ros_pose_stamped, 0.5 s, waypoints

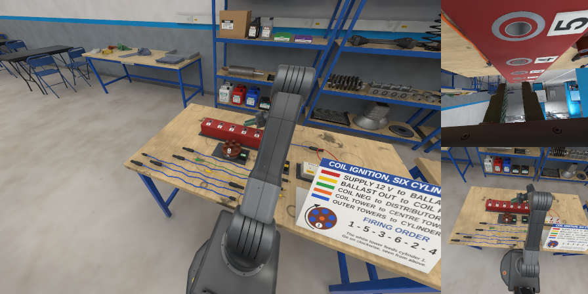R 664 159 130, 0 86 -51, -100 0 0, 19. Base. Head 22 44. Camera -91 30 659, 66 26 -70, 37 -93 0
pose: {position: {x: 0.6640, y: 0.1589, z: 0.1300}, orientation: {x: -0.614, y: 0.616, z: 0.349, w: 0.349}}
gripper: {position: 0.0192}
base: {forward: 0.0000, left: 0.0000, turn_left: 0.000}
head: {pan: 0.377, tilt: 0.772}

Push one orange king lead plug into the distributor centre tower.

pose: {position: {x: 0.7490, y: 0.3249, z: 0.0993}, orientation: {x: -0.629, y: 0.623, z: 0.323, w: 0.335}}
gripper: {position: 0.0302}
base: {forward: 0.0000, left: -0.0001, turn_left: 0.000}
